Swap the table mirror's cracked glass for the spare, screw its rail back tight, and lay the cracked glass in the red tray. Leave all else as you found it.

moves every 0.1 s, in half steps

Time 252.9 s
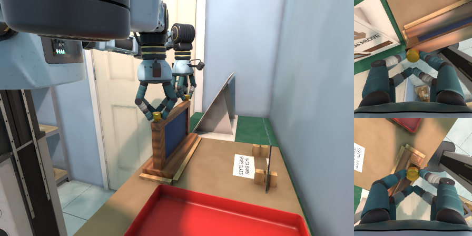C517 R484534366500600500402500482019t519482631i519518631m481506626r481495627e475485290 L503534427500600500435500424020t518518631i519482631m481494626r481506627e456488487

R477498487500346500500 L491498477500344500500
R479498483500346500500 L496498476500344500500
R484498480500346500500e491486480 L500498476499344498500
R487498477500346500500 L506498477499346498500e516504481
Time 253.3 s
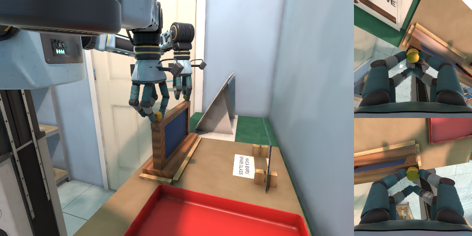C517 R480534363500600501461501408019t519482631i519517631m481506626r481495627e474484287 L502534423500600500528500404020t518518631i519482631m481494626r481506627e458490485

R493498476500346500500 L511498480500346500500
R497498475498346501500 L515496483500346500500
R503498476498346501500 L518496488500346500500
R507498478500346500500 L520496491500344500500
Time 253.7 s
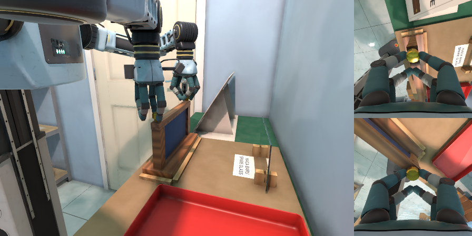C517 R481534359500600500546500411019t519482631i519518631m481506626r481495627e472482284 L505534420500600500592500460019t518517631i519482631m481494626r481506627e461490482

R512496482500346500500 L522496497502344499500
R516496484500346500500 L521496502502346499500
R519496489500346500500 L520496508502346499500
R521496495500346500500 L518496512500346500500
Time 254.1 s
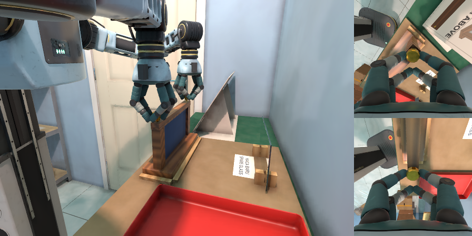C517 R484534357500600500598500479019t519482631i519518631m481506626r481495627e471482282 L509534420499600500589500546019t519517631i519482631m481494626r481506627e462492479

R522494500500346500500 L516496516500346500500
R521494505500346500500 L511494519500346500500
R518492509500346500500e509492513 L506494523502346499500
R516494513500354500500e511488516 L503492522502354499500
